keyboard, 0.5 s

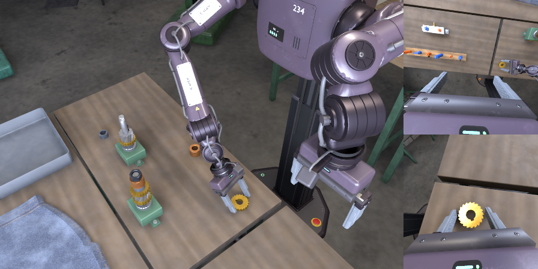R 83 975 629, 42 84 -35, -65 0 -76, 67. L 197 547 355, 0 100 0, -61 0 79, 110. Base. Camera 993, -3 72 69, 100 4 0

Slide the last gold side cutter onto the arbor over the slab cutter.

R> a7 r15 w4 e4 x21
